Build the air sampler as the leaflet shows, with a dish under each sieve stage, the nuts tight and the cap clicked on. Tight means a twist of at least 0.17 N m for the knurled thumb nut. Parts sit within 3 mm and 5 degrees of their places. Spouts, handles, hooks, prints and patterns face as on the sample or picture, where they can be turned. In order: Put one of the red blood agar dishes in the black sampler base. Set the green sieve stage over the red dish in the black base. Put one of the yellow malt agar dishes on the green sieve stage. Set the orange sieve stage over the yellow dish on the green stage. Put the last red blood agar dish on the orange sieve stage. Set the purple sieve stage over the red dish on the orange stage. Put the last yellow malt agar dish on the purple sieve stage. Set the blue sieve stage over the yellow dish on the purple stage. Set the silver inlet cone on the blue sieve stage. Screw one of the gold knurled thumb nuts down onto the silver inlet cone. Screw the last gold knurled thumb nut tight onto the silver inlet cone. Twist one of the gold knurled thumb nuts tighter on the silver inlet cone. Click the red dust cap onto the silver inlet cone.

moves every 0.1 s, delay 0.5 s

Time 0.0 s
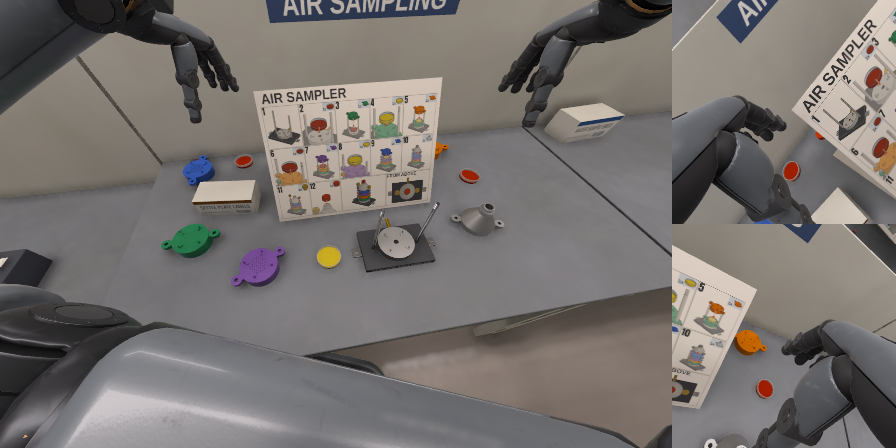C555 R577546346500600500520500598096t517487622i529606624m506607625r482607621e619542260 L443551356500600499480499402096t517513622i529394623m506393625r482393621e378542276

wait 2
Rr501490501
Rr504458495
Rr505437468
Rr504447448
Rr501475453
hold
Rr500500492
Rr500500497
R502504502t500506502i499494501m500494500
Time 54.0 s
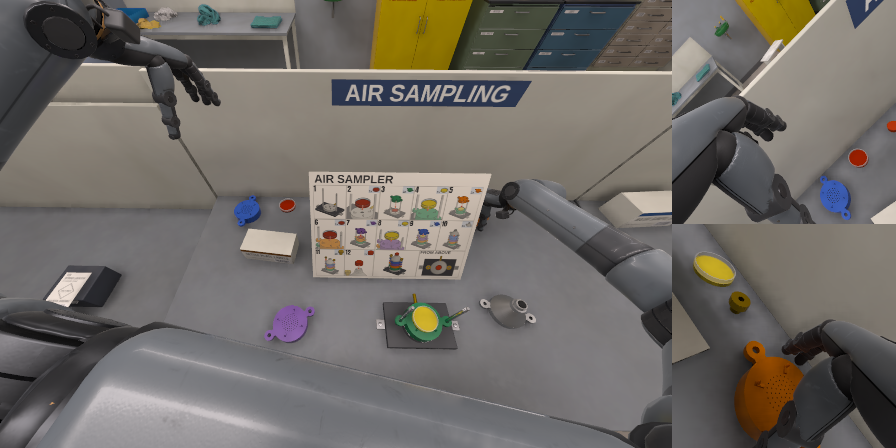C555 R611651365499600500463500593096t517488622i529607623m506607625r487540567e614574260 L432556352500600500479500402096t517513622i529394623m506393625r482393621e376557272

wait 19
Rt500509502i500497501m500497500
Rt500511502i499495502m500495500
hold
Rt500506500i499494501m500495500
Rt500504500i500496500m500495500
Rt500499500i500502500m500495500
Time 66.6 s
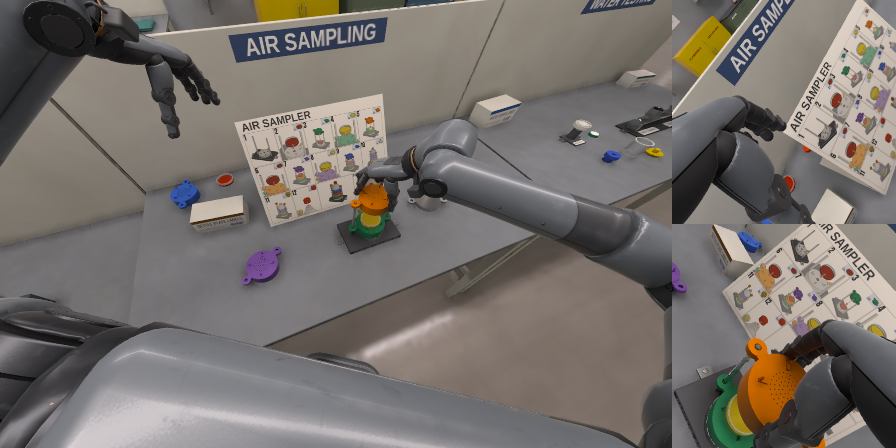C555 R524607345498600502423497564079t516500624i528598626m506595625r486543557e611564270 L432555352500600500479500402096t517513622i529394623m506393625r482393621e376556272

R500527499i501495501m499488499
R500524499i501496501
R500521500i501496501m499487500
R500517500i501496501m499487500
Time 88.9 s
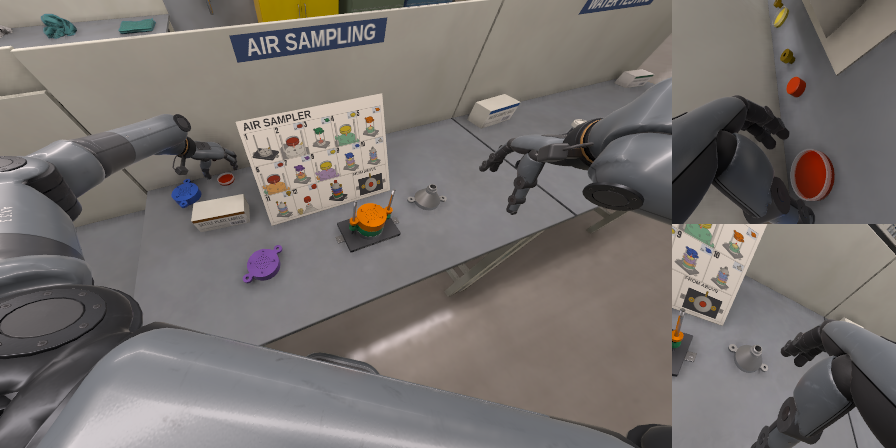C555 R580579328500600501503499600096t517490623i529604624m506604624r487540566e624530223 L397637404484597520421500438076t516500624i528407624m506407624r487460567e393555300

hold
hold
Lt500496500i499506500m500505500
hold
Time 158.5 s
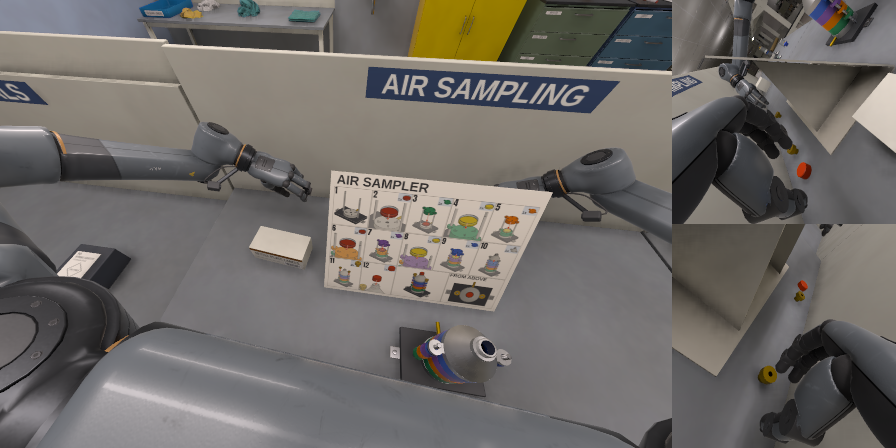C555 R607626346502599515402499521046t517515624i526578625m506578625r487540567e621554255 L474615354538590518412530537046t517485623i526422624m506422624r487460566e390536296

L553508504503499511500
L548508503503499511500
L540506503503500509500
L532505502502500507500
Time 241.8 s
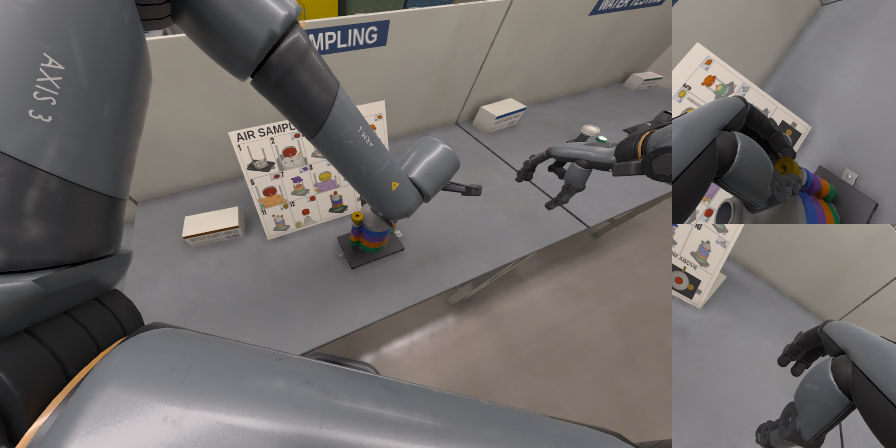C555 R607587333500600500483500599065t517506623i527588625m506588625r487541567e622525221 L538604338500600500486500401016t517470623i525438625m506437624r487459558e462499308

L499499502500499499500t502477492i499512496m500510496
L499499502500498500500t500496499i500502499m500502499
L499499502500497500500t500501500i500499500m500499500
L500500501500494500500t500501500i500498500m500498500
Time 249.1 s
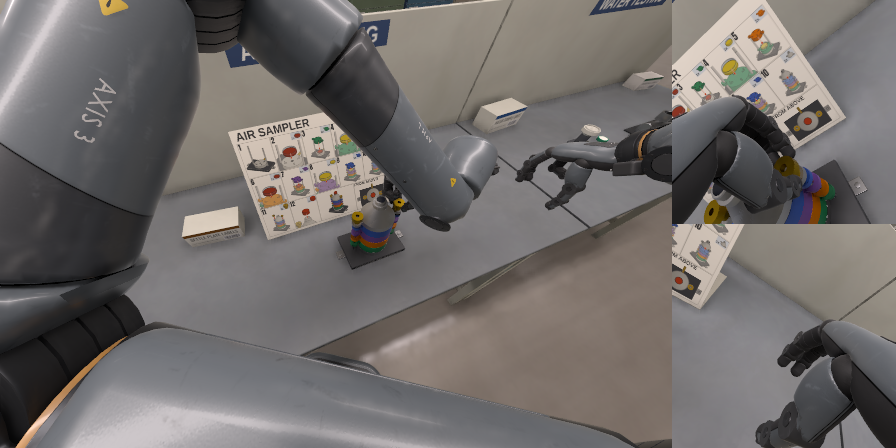C555 R607587333500600500483500599065t517506623i527588625m506588625r487541567e622525220 L538604338500600500539500408018t518470623i525436624m506436624r487460564e474502305

L500499501500523500500
L500499501500515500500
Lt501467485r500499499
hold
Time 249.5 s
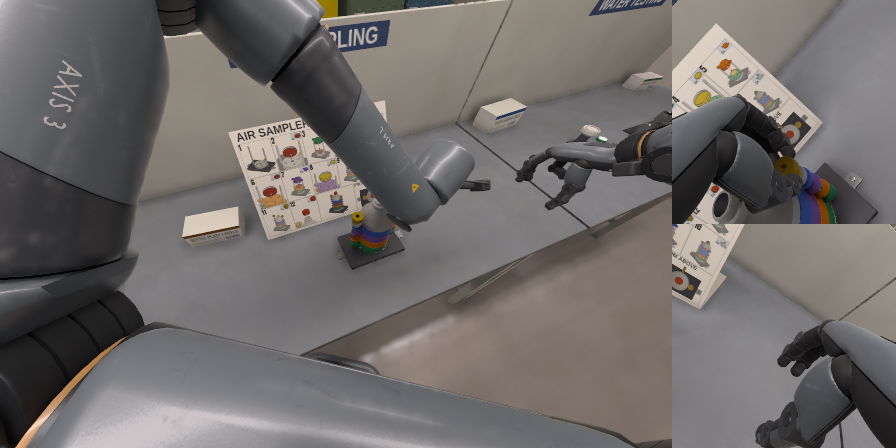C555 R607587333500600500483500599065t517506623i527588625m506588625r487541567e622525220 L538604338500600500504500400016t518470623i525437624m506437624r487460560e467500306

hold
L500499501500499499500t500473489i499514495m500515493
L500499501500498499500t500489497i500506499m500506498
L500499501500497500500t500501500i500499500m500499500
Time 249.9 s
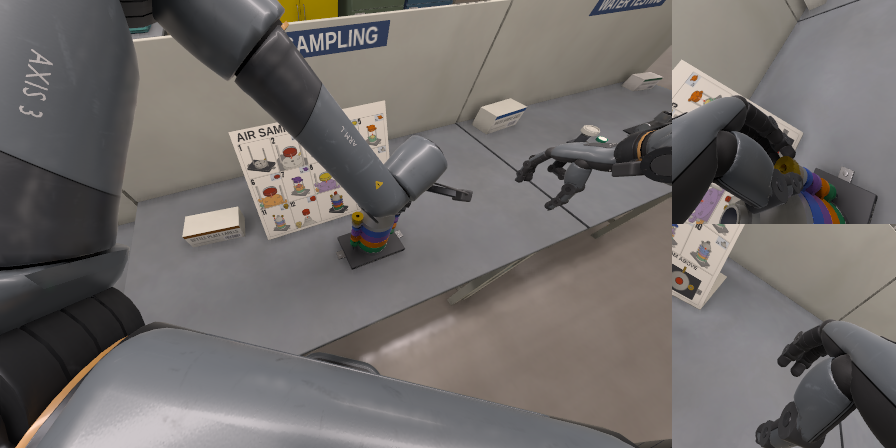C555 R607587333500600500483500599065t517506623i527588625m506588625r487541567e622525220 L538604338499600500473500404016t519469623i525437624m506437624r487459557e460499308

L500499501500494500500
L500500501500479500500t500501500i500498500m500498500e519500495
L500500500500462500500t501501500i500497500m500498500
L501500500500454500500t500504499i501494500m500495500r500501501
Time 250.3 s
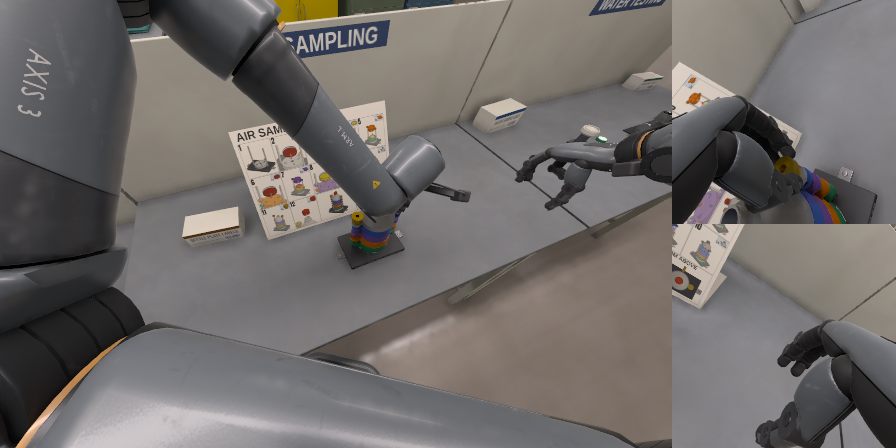C555 R607587333500600500483500599065t517506623i527588625m506588625r487541567e622525220 L538604338500600500472500404016t519469623i525437624m506437624r487458557e459499308

L501500499500455500500t499506500i501494500m500494500r500501505e534511495
L500501498500472500500m500495500r500502506
L499501498500490501500t499503500r500501506
L498500499t499500500r500500505
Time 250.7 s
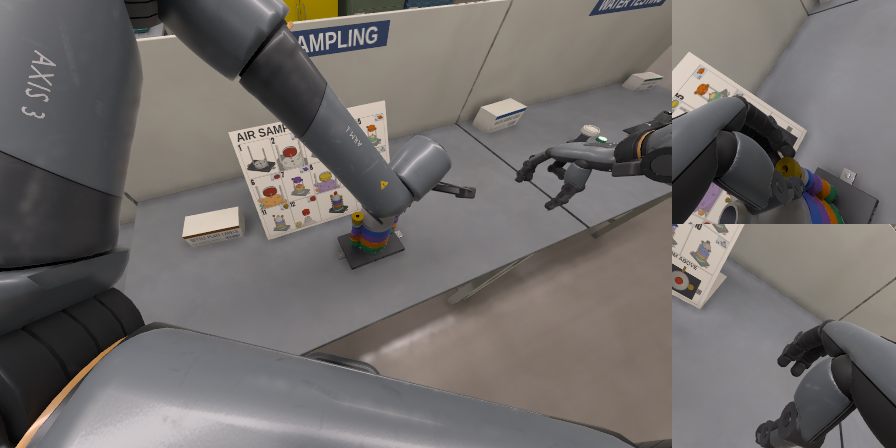C555 R607587333500600500483500599065t517506623i527588625m506588625r487541567e623525220 L538604338500600500488500401021t518473623i525436624m506435624r487458557e463499307

L499499500500500500500i500499500r500500504
L500500500
hold
Lt500496500i500503500m500505500
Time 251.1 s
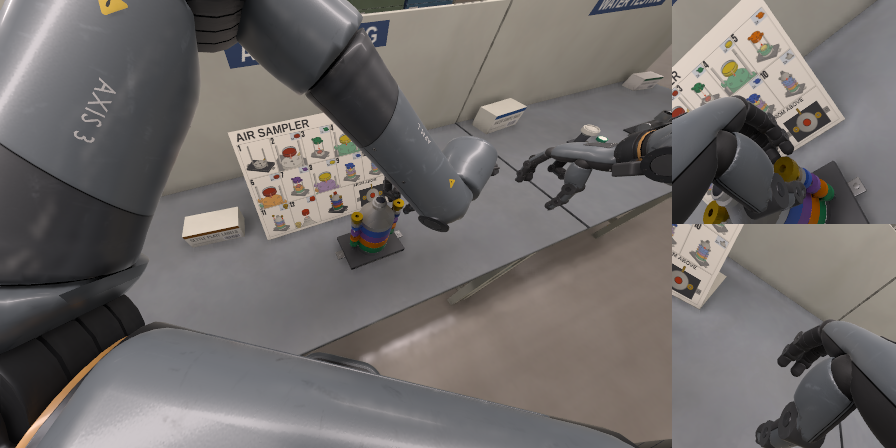C555 R607587333500600500483500599065t517506623i527588625m506588625r487541567e622525220 L538604338500600500544500410032t518478623i526429624m506429624r487459561e474503305

hold
Li500503500m500505500
Lt500497500i500503500m500505500
Lt500497500i500503500m500505500
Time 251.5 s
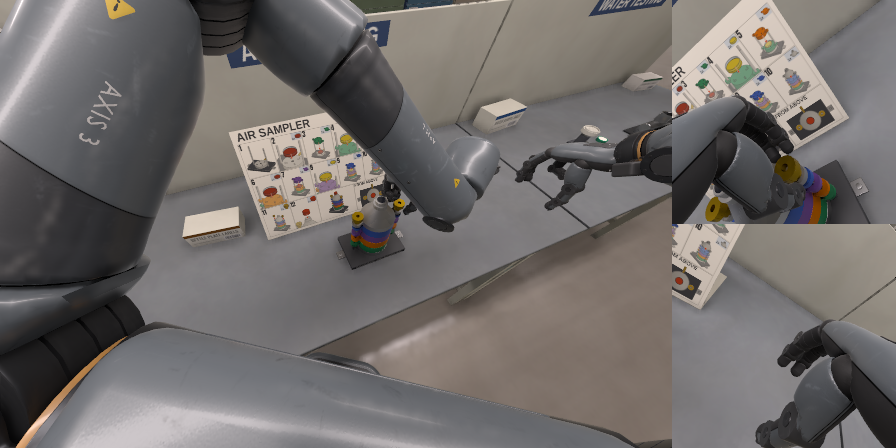C555 R607587333500600500483500599065t517506623i527588625m506588625r487541567e623525220 L538604338500600500545500411034t517478623i526428624m506428625r487460566e476503305

Li500503501m500502500
Lt500497500i500503500m500500499
Lt500502500i500504500
Lt500501500i500501500m500501500
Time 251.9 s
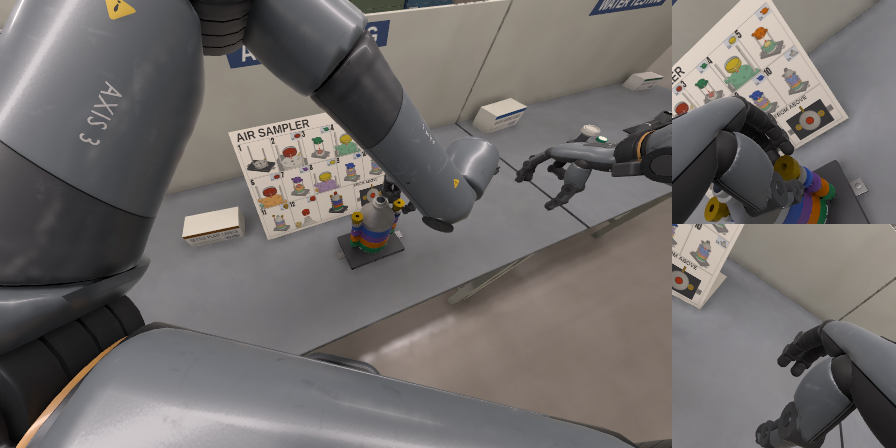C555 R607587333500600500483500599065t517506623i527588625m506588625r487541567e622525220 L538604338500600500545500411026t517475623i526431624m506433625r487460567e475503305

Lt501487496i499507498m500508497r500500499
Lt502473491i499514496m500514495r500500497
Lt504466486i499518493m500517492
L500499500500505500500m500517492r500500497
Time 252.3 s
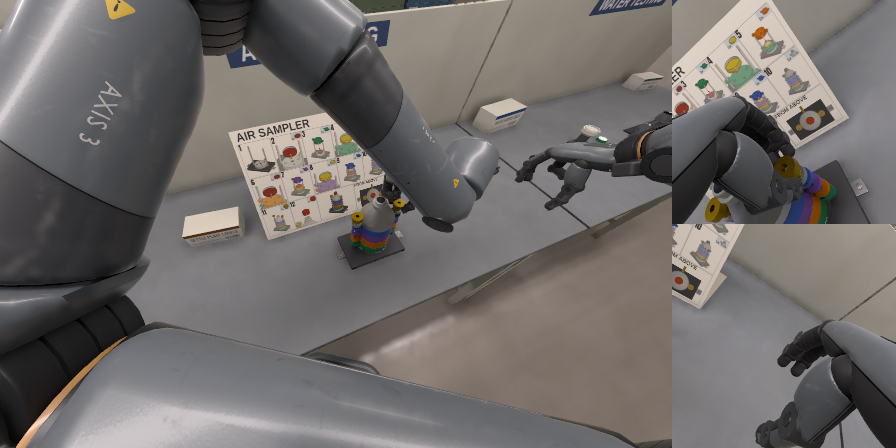C555 R607587333500600500483500599065t517506623i527588625m506588625r487541567e622525220 L538604338500600500545500411022t517472623i525434625m506435625r487460567e475503305

L500499500500515500500t504467486i498519493m500518492r500500497
L500499500500523500500t504466485r500500497
L500499500500525500500t505465484i498520493m500518492r500500497e483492501
L501499500500525500500m500516492r500500497
L502499501500525500500t504465484
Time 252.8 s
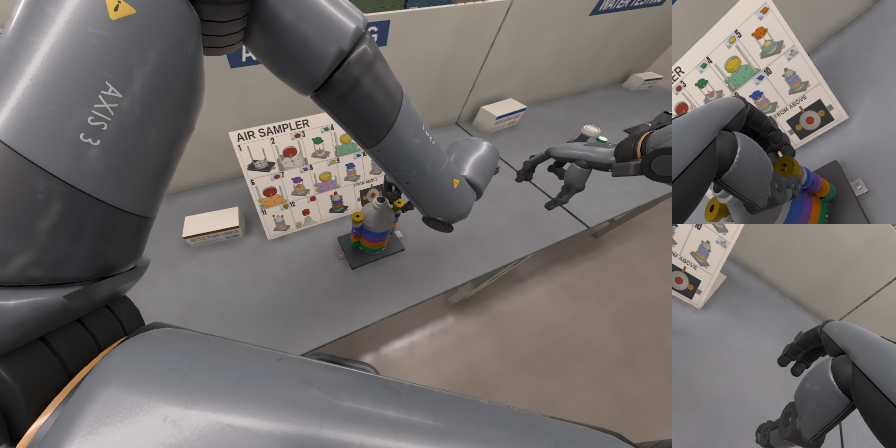C555 R607587333500600500483500599065t517506623i527588625m506588625r487541567e622525220 L538604338500600500545500411018t517470623i525436624m506436624r487460564e475503305

L502499501500525500500i498521492r500499498e480496503
L502499501500526500500
L502499501500520500500
L502499501500510499500t501465484m500515493r500499499
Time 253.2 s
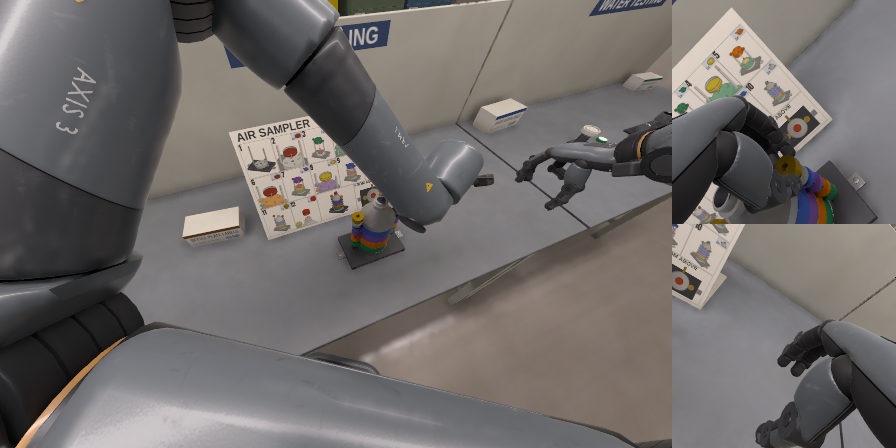C555 R607587333500600500483500599065t517506623i527588625m506588625r487541567e623525220 L538604338500600500518500402016t518470623i525436624m506439624r487460561e470500306

hold
hold
hold
L501500500
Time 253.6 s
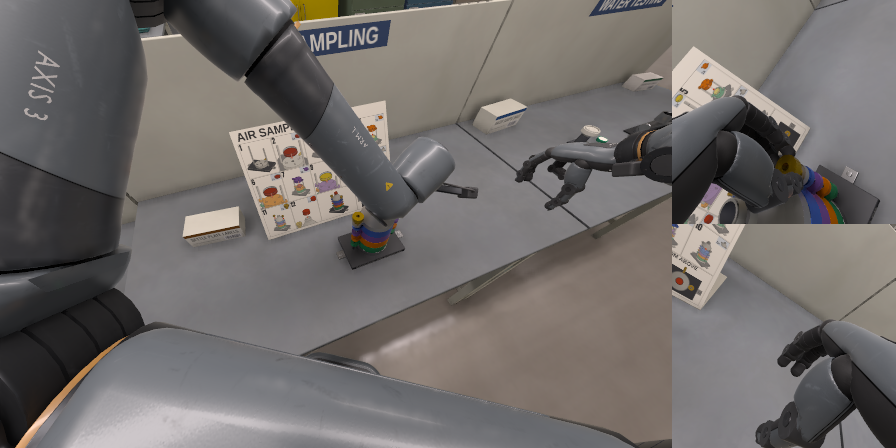C555 R607587333500600500483500599065t517506623i527588625m506588625r487541567e623525220 L538604338499600500480500402015t519469623i525436625m506439624r487459558e462499307

hold
hold
hold
L501500500
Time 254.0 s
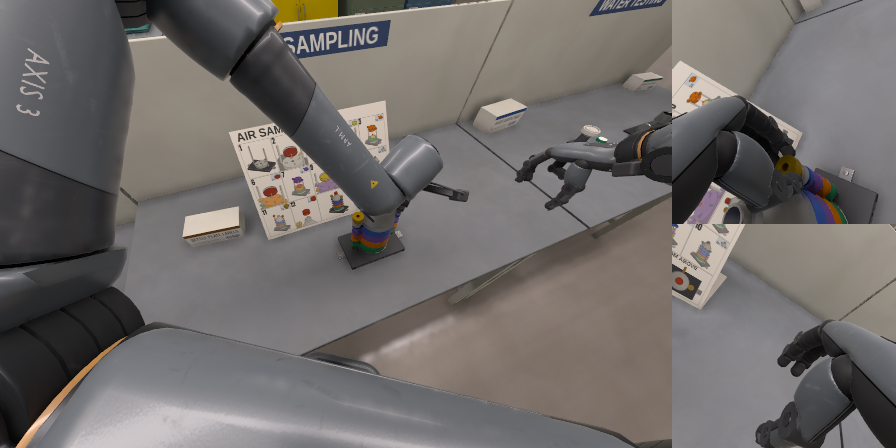C555 R607587333500600500483500599065t517506623i527588625m506588625r487541567e623525220 L538604338500600500472500404016t519470623i525436625m506439624r487458557e459499308

hold
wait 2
L502499500500499500500t500473489i499515494m500511494r500499499
L503499501500498500500t500491497i500505498m500504498r500499500
L503499501500497500500t500501500i500499500m500499500r500501500
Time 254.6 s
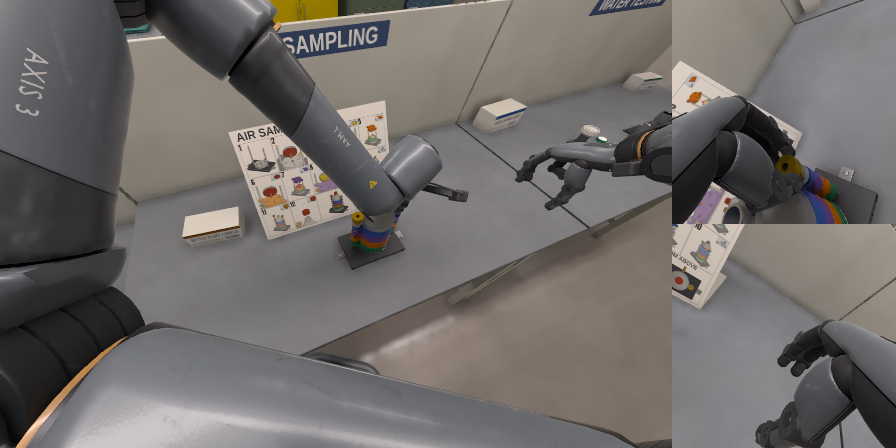C555 R607587333500600500483500599065t517506623i527588625m506588625r487541567e622525220 L538604338500600500472500404015t519469623i525436625m506439624r487458557e458499308

L502499501500494500500t500501500i500499500m500499500r500501501
L502499500500479500500t500501500i500498500m500498500
L502500500500462500500t500501500i500498500m500498500e532503494
L501500500500453500500t500504500i501494500m500494500r500500501
L501500499500455500500t500506500m500491500r500501505
L499501498500471501500t499505500r500501505e522508496
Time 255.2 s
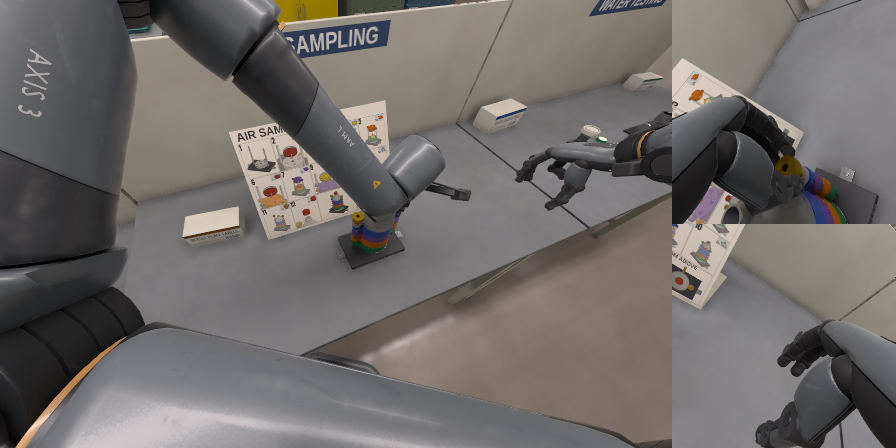C555 R607587333500600500483500599065t517506623i527588625m506588625r487541567e623525220 L538604338500600500475500403019t519472623i525435624m506438624r487458557e460499308

Lm500496500r500501506
Lt499500500r500500505
hold
Lr500500502
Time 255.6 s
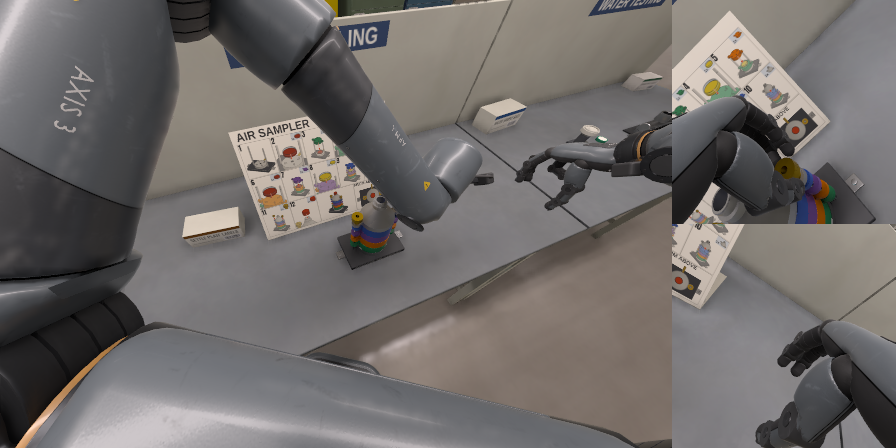C555 R607587333500600500483500599065t517506623i527588625m506588625r487541567e622525221 L538604338501600500529500404027t518475623i526431624m506433624r487458558e469501307

L501500500
Lt500496500i500504500m500505500
hold
Lt500496500i500504500
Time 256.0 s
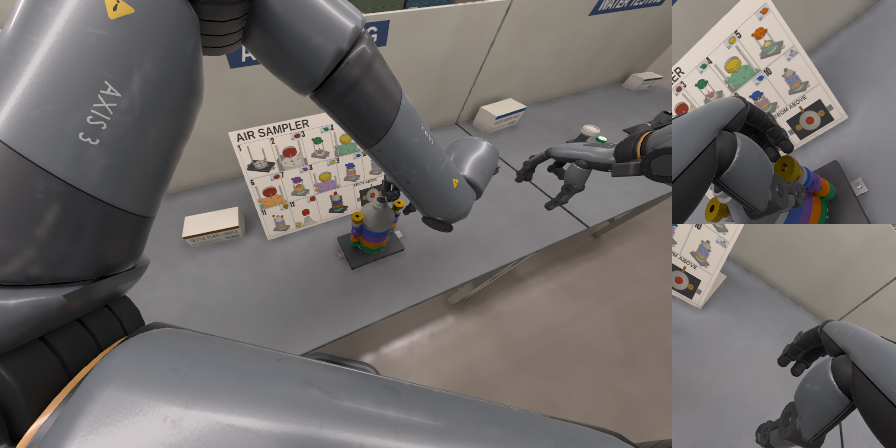C555 R607587333500600500483500599065t517506623i527588625m506588625r487541567e622525220 L538604338500600500545500411035t517479623i526428624m506427624r487460565e475503305

Lt500497500i500504500m500505500
Lt499497500i500504500
Lt499497500i500504500m500505500
Lt500497500i500499500m500499500
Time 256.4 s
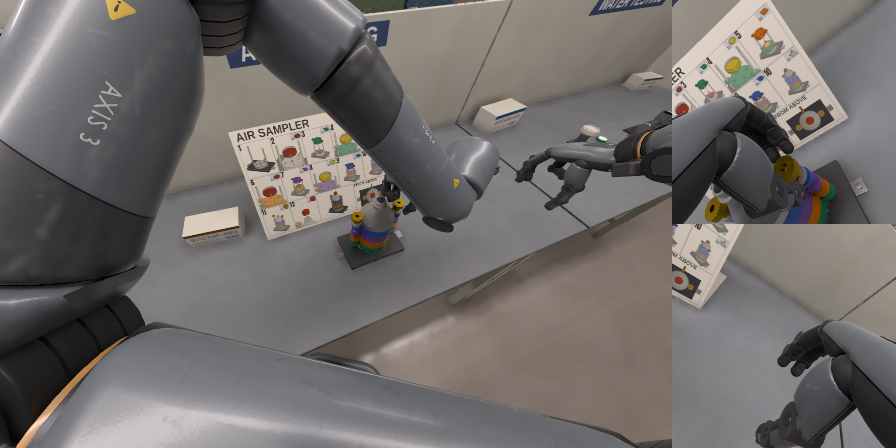C555 R607587333500600500483500599065t517506623i527588625m506588625r487541567e622525220 L538604338500600500545500411031t517477623i526430624m506430624r487460566e475503305

Lt500496500i500499500
Lt501488497i499507498m500507497r500500499
Lt503475491i499515496m500516494r500500497
Lt504470487i499518494m500519492
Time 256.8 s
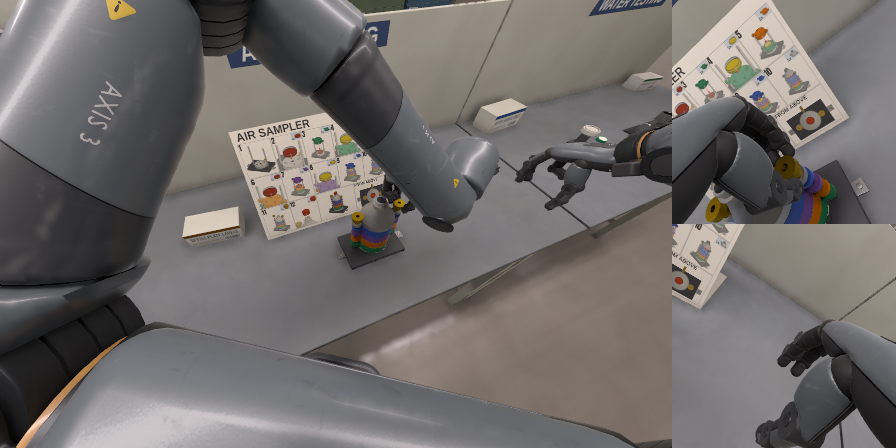C555 R607587333500600500483500599065t517506623i527588625m506588625r487541567e622525220 L538604338500600500545500411022t517473623i525434625m506434625r487460566e475503305

Lt503476491i499514496m500514494r500500497
L500499500500505500500i499513496r500500497
L500500500500515500500
L500500500500523500500r500500497
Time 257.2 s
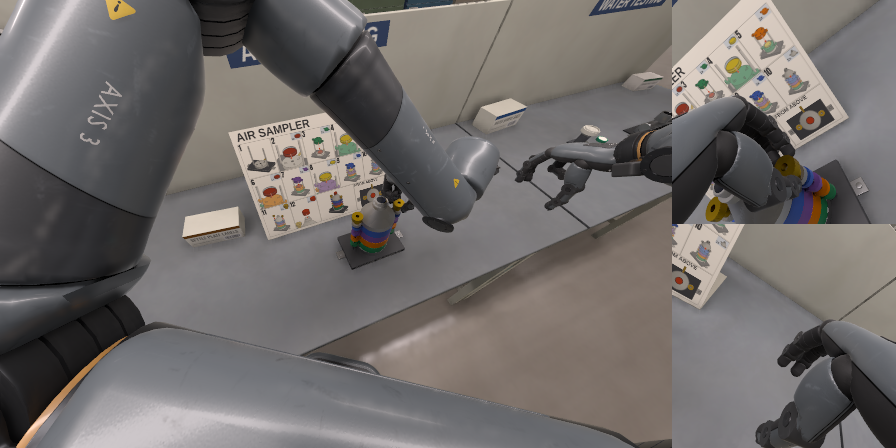C555 R607587333500600500483500599065t517506623i527588625m506588625r487541567e622525221 L538604338500600500545500411019t517470623i525435624m506434624r487460566e475503305

L500500500500525500500t502473489i499515495m500515494r500500497
L500500501500525500500t501469486i499517494m500516493e482493501
L500500501500525500500t501466484i499518493m500517492r500499498
L500499501500525500500t500466483r500499498
L500499501500525500500
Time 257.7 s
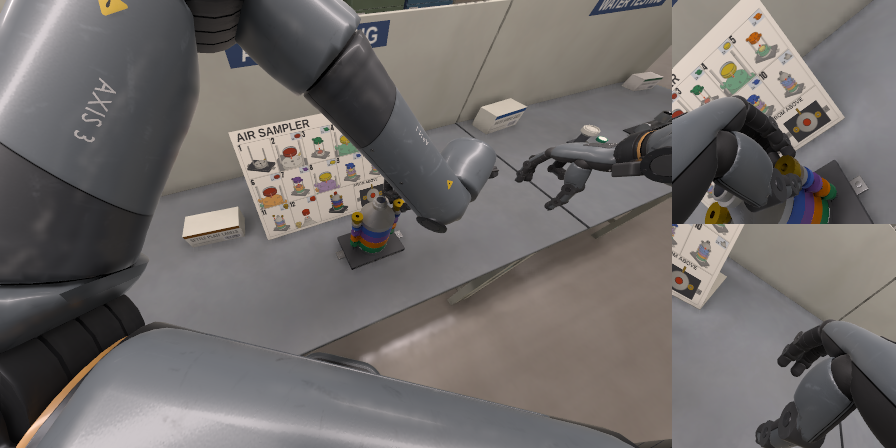C555 R607587333500600500483500599065t517506623i527588625m506588625r487541567e622525220 L538604338499600500536500407017t518469623i525436624m506436624r487460561e473502306

L500500501500519499500t499467484r500499499e484498503
L500500501500509499500
L500499501500503500500
hold
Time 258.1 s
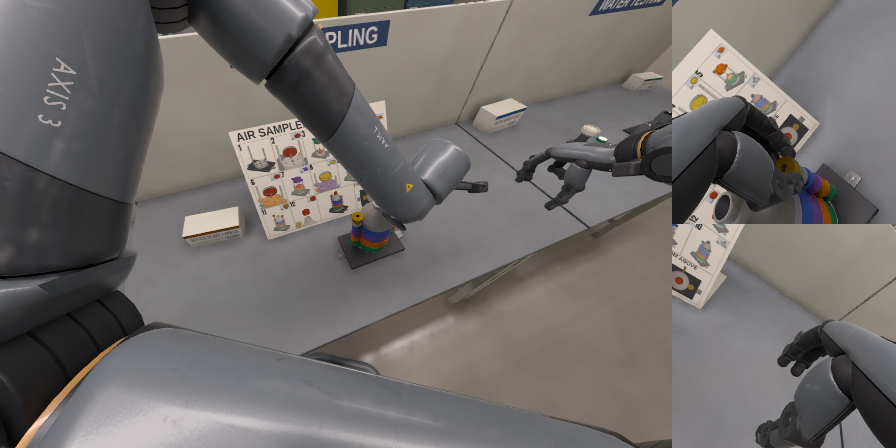C555 R607587333500600500483500599065t517506623i527588625m506588625r487541567e622525221 L538604338499600500499500400015t520469623i525437624m506437624r487459558e465499307

hold
L500499501500499500500t498482494i499509497m500509497
L500499501500498500500t501500500i500500501m500501500
L500500501500498500500t500501500i500499500m500499500
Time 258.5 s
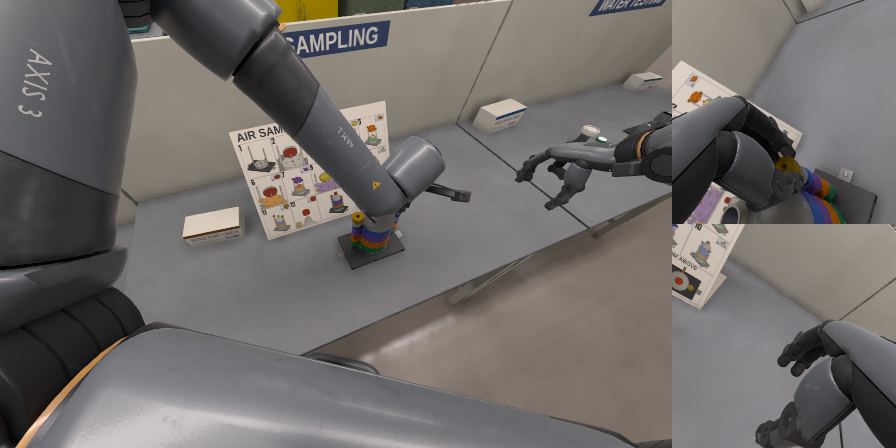C555 R607587333500600500483500599065t517506623i527588625m506588625r487541567e623525220 L538604338500600500473500404015t520469623i525437624m506437624r487458557e460499308

L500500501500495500500t500501500i500498500m500498500
L500500500500479500500t499500499i500498499m500498499
L500500500500462499500t500501500i500497500m500497500e530504494
L501500500500454500500t498506500i501493500m500493500r500501504
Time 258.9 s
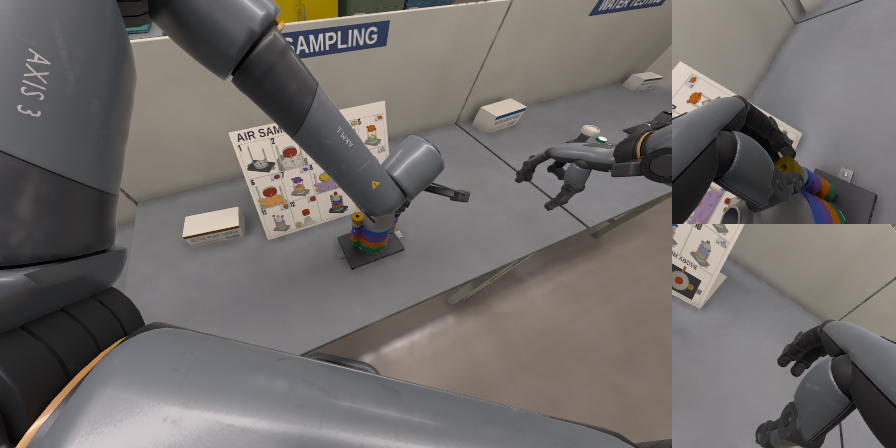C555 R607587333500600500483500599065t517506623i527588625m506588625r487541567e622525221 L538604338500600500473500404016t520469623i525437624m506437624r487458557e459499308

L501500499500456500500t498507500r500502506
L501501498500472500500t497507500r500502506
Lt498502500r500501506
L498499500
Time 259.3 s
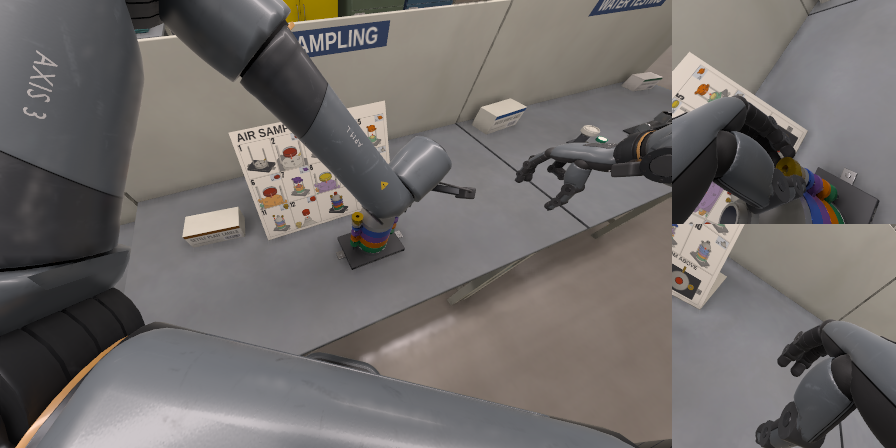C555 R607587333500600500483500599065t517506623i527588625m506588625r487541567e623525220 L538604338500600500488500401021t520473623i525435624m506435624r487458557e463499307

L498499500500500500500
Lt500497500i500502500m500502500r500500502e502498498
Lt500495500i500504500m500504500r500500501
hold
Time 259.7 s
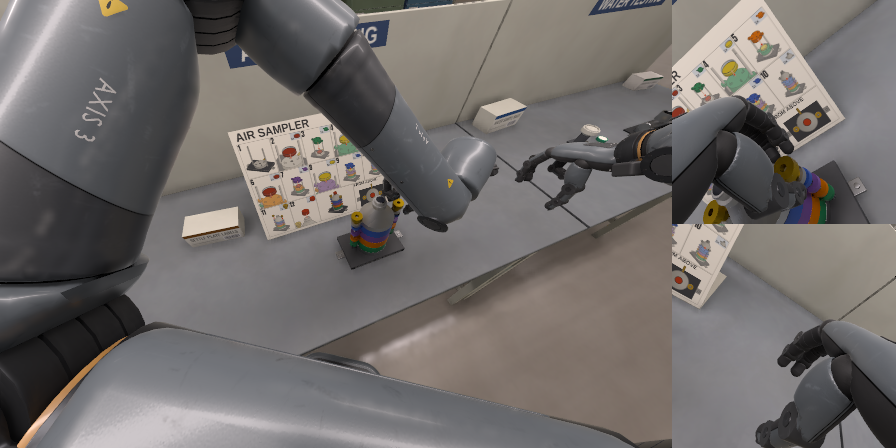C555 R606587333500600500483500599065t517506623i527588625m506588625r487541567e622525220 L538604338500600500544500410034t518479623i526429624m506429624r487460562e474503306

Lt500496500i500504500m500504500
Lt500496500i500504500m500504500
Li500504500m500504500
Lt500497500i500504500m500504500
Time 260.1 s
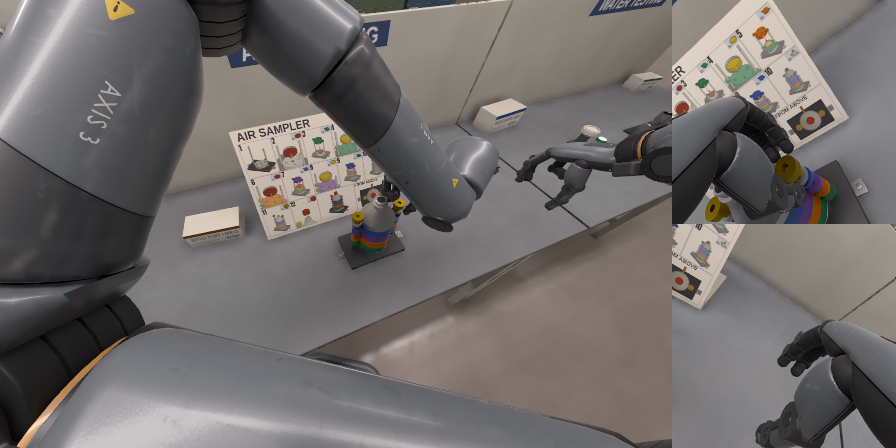C555 R607587333500600500483500599065t517506623i527588625m506588625r487541567e623525220 L538604338500600500545500411034t517479623i526428624m506428624r487460566e475503306

Lt500501500i500499500m500499500
Lt501487496i500506498m500506498r500500499
Lt503472490i499513496m500512495r500500497
L500500499500502500500t504463483i498519493m500518491
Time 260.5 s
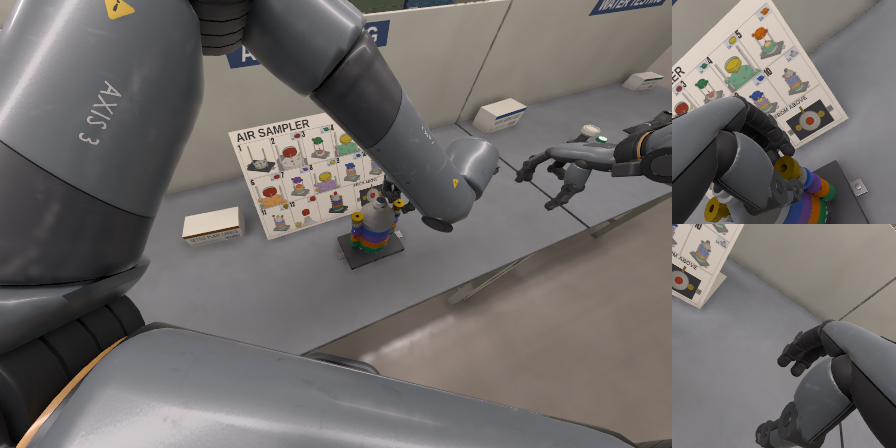C555 R607587333500600500483500599065t517506623i527588625m506588625r487541567e622525220 L538604338500600500545500411024t517474623i525433624m506433624r487460567e475503305

L500500500500510500500t504465484m500517492r500500497
L500499500500519500500t504465484i498520493m500518492r500500497
L499499501500524500500r500500497
L500500501500525500500r500500497e482493501
L501499501500525500500m500515493r500500497
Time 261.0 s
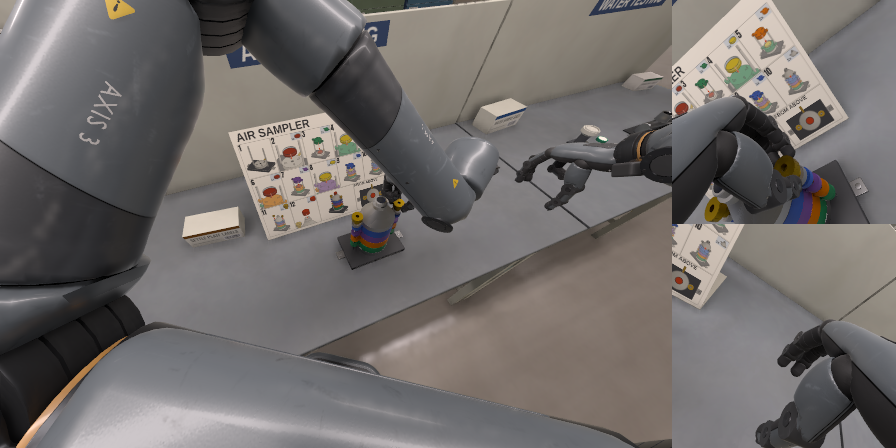C555 R607587333500600500483500599065t517506623i527588625m506588625r487541567e622525220 L538604338500600500545500411018t517470623i525436624m506436624r487460565e475503305

L502499501500526500500
L502499501500526500500i498521492r500499498
L502499501500524500500e483498503
L503499501500515500500
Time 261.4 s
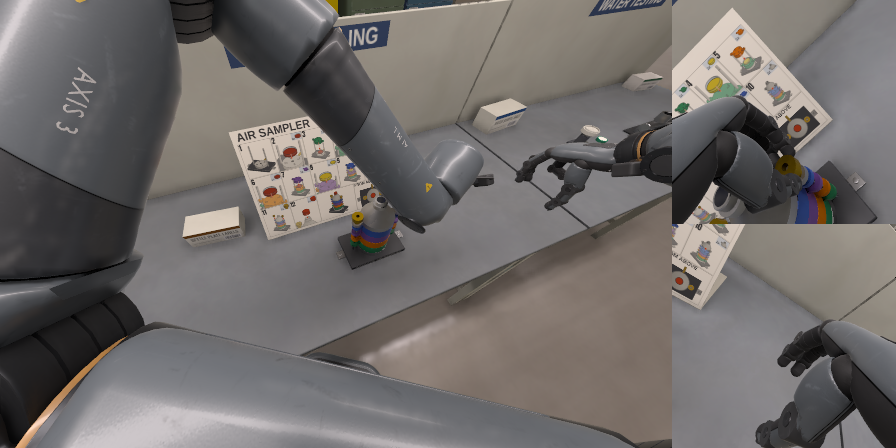C555 R607587333500600500483500599065t517506623i527588625m506588625r487541567e623525221 L538604338500600500518500402016t518469623i525435624m506438623r487460561e471501306

Lt498466484m500512494r500499499
hold
hold
L501500500500500500500t496466484r500499499
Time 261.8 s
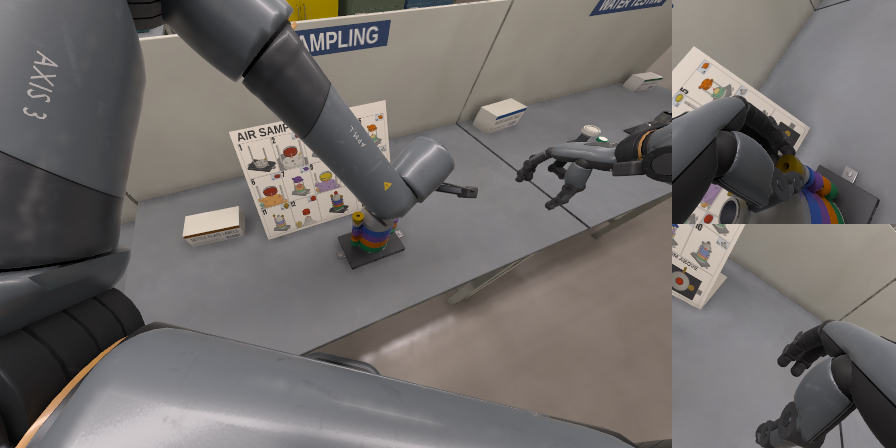C555 R607586333500600500483500599065t517506623i527588625m506588625r487541567e623525220 L538604338500600500481500402015t521469623i525435625m506440623r487459559e462499308

hold
hold
L502500500
L500500500500500500500
Lt496466484
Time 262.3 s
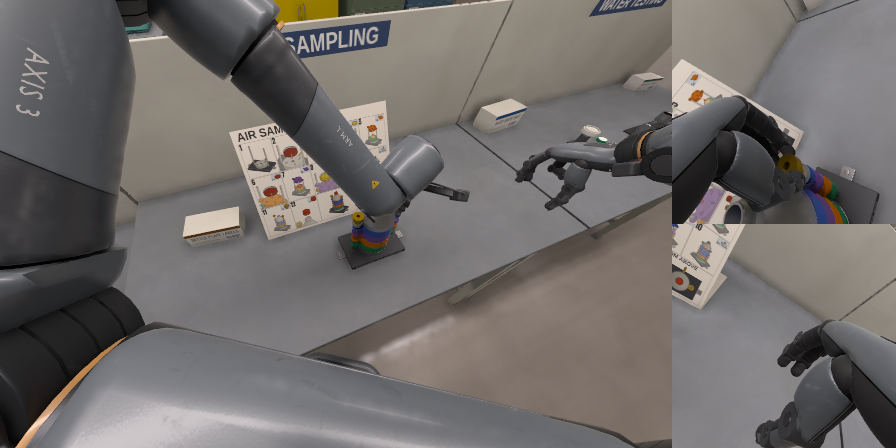C555 R607587333500600500483500599065t517506623i527588625m506588625r487541567e623525221 L537604338500600500473500404014t522469623i525435625m506441623r487458557e459499308

hold
hold
L500500500500500500500
Lt496466484
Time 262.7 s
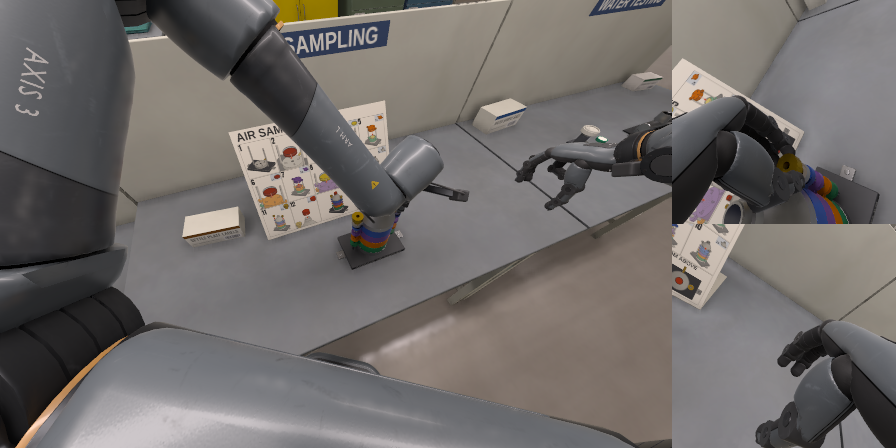C555 R607587333500600500483500599065t517506623i527588625m506588625r487541567e623525220 L537604338500600500474500403015t521469623i525435625m506440623r486457557e459499308

hold
hold
hold
L502500501t497480493i499513496m500507497
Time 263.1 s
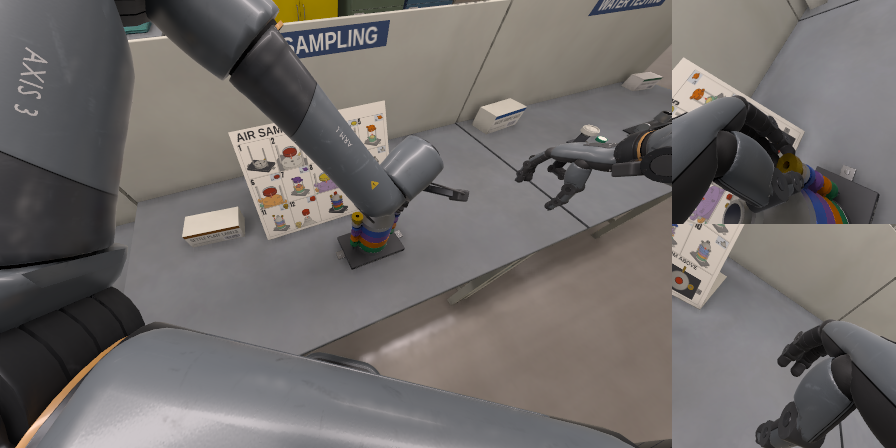C555 R607587333500600500483500599065t517506623i527588625m506588625r487541567e622525220 L537604338500600500475500403015t520469623i525435625m506440623r486457557e459499308

L504499502t500498500i500501500m500501500
Lt500501500i500499500m500499500
L504499501500497500500t500500499i500498500m500498500
L504500500500480499500t500500499i500498500m500497500
R502500499 L503500500500463499500t500500499i500497500m500498500e531504494
R502500499 L502500499500454500500t500506500i501493500m500492500r500501503
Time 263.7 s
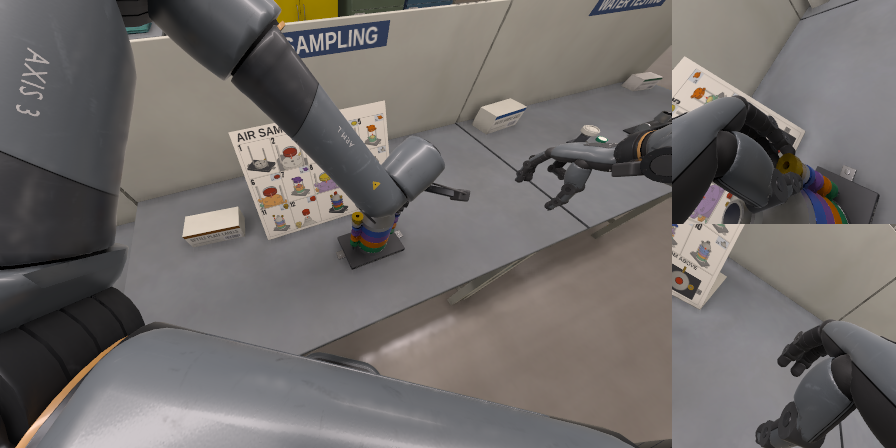C555 R607587333500600500483500599065t517506623i527588625m506588625r487541567e622525221 L537604338500600500476500403016t519470623i525435625m506440623r486457557e459499308

L501500498500455500500t499506500i500496500m500490500r500501505
L500500498500472501500t498505501r500501505
R498500501 L498500500500490501500t498502501m500497501r500501506
Lt499500500r500501505
